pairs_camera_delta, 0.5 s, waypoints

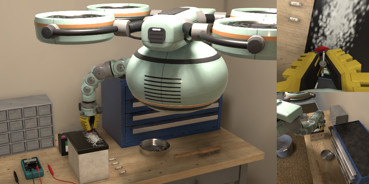R -219 158 1745, 0 96 29, -68 21 -70, 5. Camera 1754, 0 -95 -30

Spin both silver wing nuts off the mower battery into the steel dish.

position x=-1 y=-5 z=-1 rotation rx=+0.1 ry=-5.2 rz=-1.8 grip=-5
